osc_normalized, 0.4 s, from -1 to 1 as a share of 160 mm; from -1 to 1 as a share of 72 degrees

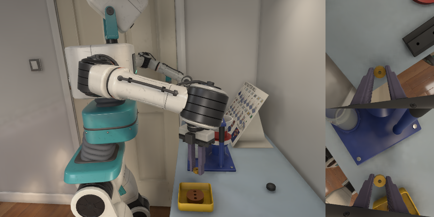R 350 -127 44, 1 0 -100, 64 -77 1, 29. L 435 463 34, 0 0 -100, -63 -78 0, 29. Base. Camera 186 -839 495, 7 96 -27, 99 -8 -6

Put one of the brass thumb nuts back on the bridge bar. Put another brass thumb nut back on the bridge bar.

[0.119, 0.066, 0.564, 0.000, 0.003, 0.027, 0.71, 0.071, -0.378, 0.301, 0.002, -0.004, 0.271, 1.00, 0.000, 0.000, 0.000]
